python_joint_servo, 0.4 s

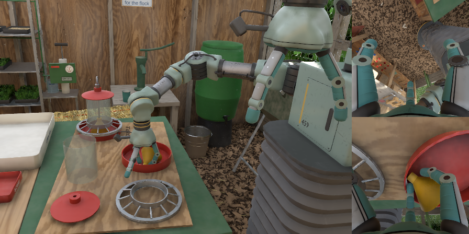R joints 94 36 -118 76 -100 80 -44, 566 -273 40, -5 1 -100, -53 -85 2, 99, tips 0 -118 122, 28 16 147, -20 11 147. L joints 140 48 -97 101 -108 146 -89, 370 262 467, 0 0 -100, 0 -100 0, 142, tips 0 82 147, 71 -41 147, -71 -41 147. Torso joints 408. Base. Camera 618 672 616, -16 -91 -37, -99 15 5
right.servo_j([1.635, 0.621, -2.062, 1.325, -1.753, 1.392, -0.776])
right.gripper.move(0.099)
right.move_thumb(0.000, -0.118, 0.122)
right.move_index(0.028, 0.016, 0.147)
right.move_middle(-0.020, 0.011, 0.147)
left.servo_j([2.439, 0.832, -1.693, 1.767, -1.890, 2.542, -1.550])
left.gripper.move(0.142)
left.move_thumb(0.000, 0.082, 0.147)
left.move_index(0.071, -0.041, 0.147)
left.move_middle(-0.071, -0.041, 0.147)
torso.move(0.408)
base.move(0.000, 0.000, 0.000)

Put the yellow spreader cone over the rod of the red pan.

right.servo_j([1.628, 0.619, -2.061, 1.323, -1.755, 1.385, -0.773])
right.move_thumb(0.000, -0.118, 0.121)
right.move_middle(-0.020, 0.012, 0.147)
